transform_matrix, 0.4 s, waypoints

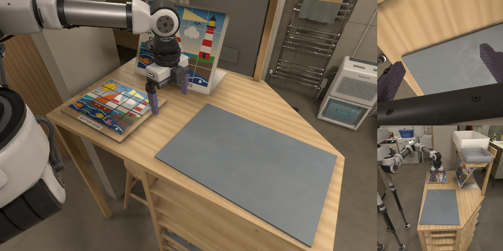R 655 46 131, 0 0 -100, 98 -19 0, 110. Base. Camera 222 -266 539, 62 36 -69, 50 -87 -1
matrix: 0.190 0.982 0.000 0.655 0.982 -0.190 -0.004 0.046 -0.004 0.000 -1.000 0.131; gripper: 0.110
base: 0.000 0.000 0.000

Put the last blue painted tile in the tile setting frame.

done
